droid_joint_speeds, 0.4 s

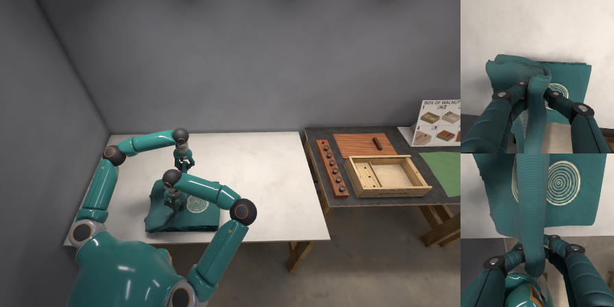R joints 135 45 -77 110 -62 83 -23, 357 35 228, -4 9 -100, 47 -88 -10, 2, tips 0 -11 145, 12 8 147, -12 7 147. L joints 127 52 -82 76 -73 101 -10, 562 137 225, -4 7 -100, 46 -88 -8, 3, tips 0 14 145, 12 -6 148, -12 -5 147. Torso joints 405. Base. Camera 17 -420 1201, 58 30 -76, 46 -89 -1

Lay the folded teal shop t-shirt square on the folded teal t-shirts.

[-0.11, 0.10, -0.03, 0.09, -0.08, -0.06, -0.05, 1.00, 0.000, 0.000, 0.000, 0.000, 0.000, 0.000, 0.000, 0.000, 0.000, -0.04, -0.13, -0.03, -0.10, -0.05, -0.04, 0.01, 1.00, 0.000, 0.000, 0.000, 0.000, 0.000, 0.000, 0.000, 0.000, 0.000, 0.000, 0.000, 0.000, 0.000]
